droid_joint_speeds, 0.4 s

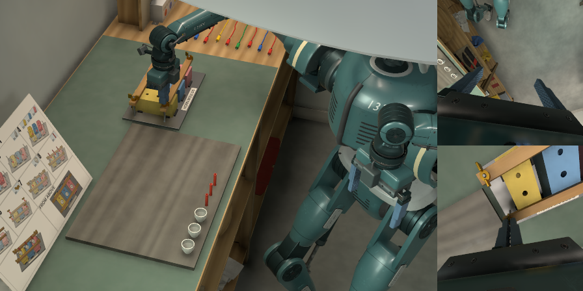R joints 55 96 -62 101 -88 83 68, 343 -533 98, 0 -1 -100, -89 -46 0, 4. L joints -10 129 39 116 -44 92 -136, 323 263 345, 0 0 -100, 0 100 0, 110. Torso joints 401. Base. Camera 1153 849 1336, -44 -60 -66, -82 57 4

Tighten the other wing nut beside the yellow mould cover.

[-0.01, 0.00, 0.01, -0.01, 0.02, -0.01, 0.34, 0.96, 0.00, 0.00, 0.00, 0.00, 0.00, 0.00, 0.00, 0.00, 0.000, 0.000, 0.000, 0.000]
